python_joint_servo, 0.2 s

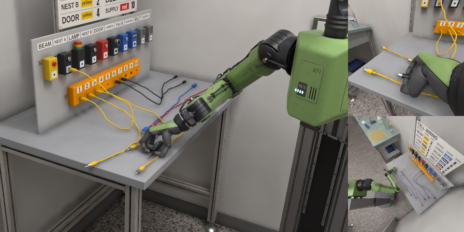R joints -26 50 131 -68 107, 413 -346 -3, 46 21 -86, 51 -86 6, 5, tips 18 33 105, 18 62 107, 6 43 73, -10 40 65. Torso joints 674. Base. Camera 1096 659 676, -56 -73 -40, -81 59 6
arm.servo_j([-0.450, 0.876, 2.284, -1.180, 1.865])
arm.gripper.move(0.005)
arm.move_thumb(0.018, 0.033, 0.105)
arm.move_index(0.018, 0.062, 0.107)
arm.move_middle(0.006, 0.043, 0.073)
arm.move_ring(-0.010, 0.040, 0.065)
torso.move(0.674)
base.move(0.000, 0.000, 0.000)

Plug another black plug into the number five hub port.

arm.servo_j([-0.448, 0.864, 2.273, -1.167, 1.852])
arm.gripper.move(0.008)
arm.move_thumb(0.018, 0.030, 0.106)
arm.move_index(0.018, 0.063, 0.108)
arm.move_middle(0.006, 0.044, 0.074)
arm.move_ring(-0.010, 0.040, 0.066)
